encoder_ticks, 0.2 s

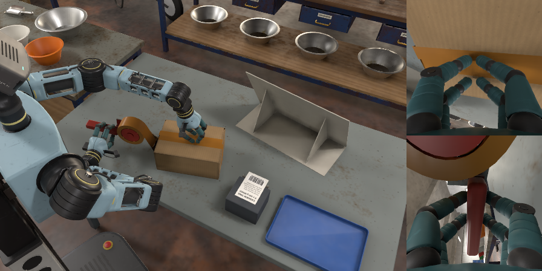R joints 43 0 -114 94 -55 -75 -73, 340 199 873, 80 60 1, -3 5 -100, 15, tips 19 -14 129, 19 18 131, -19 15 130, -19 -16 130. L joints 83 -4 -90 59 75 -76 10, 552 -88 904, 22 -10 -97, -56 80 -21, 4, tips 19 10 131, 19 -11 131, -19 -11 131, -19 11 131. Torso joints 682. Base. Camera 7 -766 1839, 44 52 -73, 75 -66 -1
2534,2052,752,3119,1426,1200,1220,15,19,-14,129,19,18,131,-19,15,130,-19,-16,130,2996,2004,1021,2720,2900,1182,2164,4,19,10,131,19,-11,131,-19,-11,131,-19,11,131,682,0,0,2048

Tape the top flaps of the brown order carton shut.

2531,2030,756,3099,1436,1197,1195,0,19,4,121,18,-17,112,-20,-18,110,-19,16,111,2994,2003,1017,2718,2897,1184,2164,13,19,19,134,19,-11,131,-19,-11,132,-19,11,131,682,0,0,2048
